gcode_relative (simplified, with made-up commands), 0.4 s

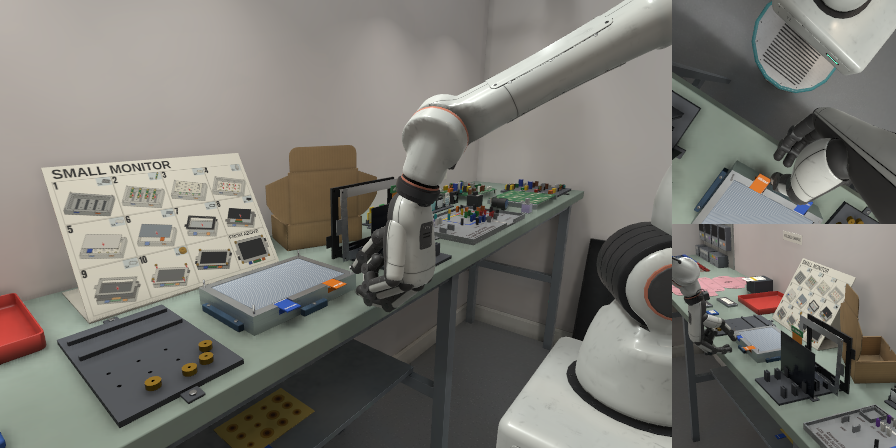R 458 116 67, 83 3 -56, -56 5 -83, 19, tips 21 46 176, 33 87 178, 9 87 178, -14 57 94, -30 55 84. Base. Camera 34 639 339, 66 -70 -25, -73 -68 -2

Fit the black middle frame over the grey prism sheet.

G91 G1 X2.3 Y-25.5 Z12.7 A3.7 B3.5 C-10.9 S19.2
